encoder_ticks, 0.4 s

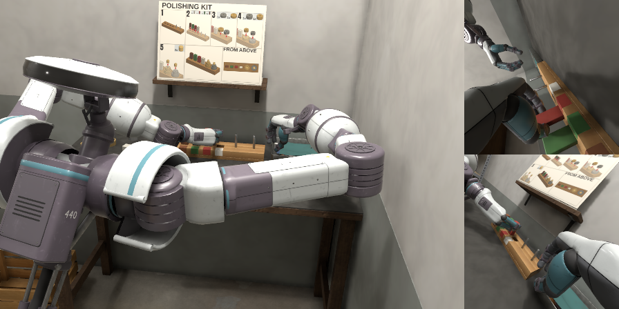R joints -47 121 79 89 127 -32 -40, 882 -249 909, 24 29 -93, 60 71 38, 25, tips 21 35 153, 30 80 155, 5 81 154. L joints 139 35 -120 112 -5 -50 32, 885 34 893, 93 26 -25, -26 96 0, 25, tips 22 -35 153, 29 -80 154, 6 -80 155. Torso joints 275. Base. Camera -619 -655 1582, 84 33 -43, 37 -93 3
1513,3430,2949,3065,3497,1687,1595,25,21,35,153,30,80,155,5,81,154,3631,2451,680,3319,1997,1483,2408,25,22,-35,153,29,-80,154,6,-80,155,275,0,0,2048

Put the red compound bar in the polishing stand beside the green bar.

1514,3430,2949,3065,3497,1687,1595,25,21,36,153,30,80,155,6,82,154,3619,2452,682,3315,1984,1482,2411,10,23,-52,148,30,-69,151,6,-74,152,275,0,0,2048
